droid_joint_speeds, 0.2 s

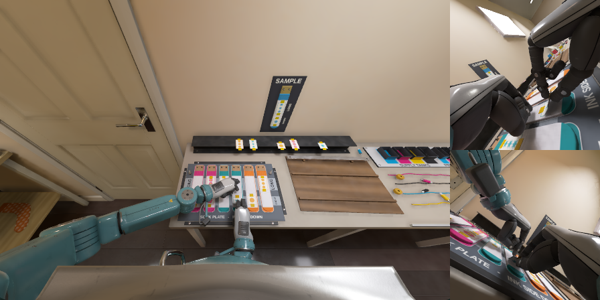R joints 3 18 -76 92 94 79 -69, 329 -52 32, 77 0 -64, 64 -12 76, 0, tips 15 39 124, 16 54 126, 6 43 74. L joints 30 27 -74 88 -54 -1 89, 396 -48 27, 29 -51 -81, -40 70 -59, 0, tips 21 -44 80, 17 -48 125, 6 -44 75. Torso joints 425. Base. Head 0 50. Camera 111 0 628, 64 0 -77, 0 -100 0

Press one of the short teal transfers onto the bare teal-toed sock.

[0.00, 0.00, 0.00, 0.00, 0.00, 0.00, 0.00, 1.00, 0.000, 0.000, -0.005, 0.002, -0.008, 0.001, 0.000, 0.000, 0.000, -0.15, -0.08, 0.22, -0.14, -0.07, 0.18, -0.09, 1.00, 0.000, 0.000, 0.000, 0.000, 0.000, 0.000, 0.000, 0.000, 0.000, 0.000, 0.000, 0.000, 0.00, 0.00, 0.00]
